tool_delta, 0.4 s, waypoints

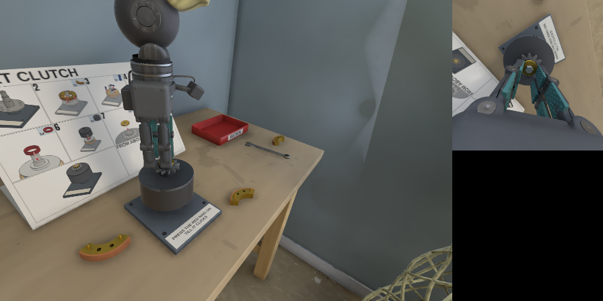R -111 228 356, 1 100 0, 11 0 -99, 25. Camera 375, 5 50 86, 100 -10 0

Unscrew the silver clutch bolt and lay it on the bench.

R505490500500500611500
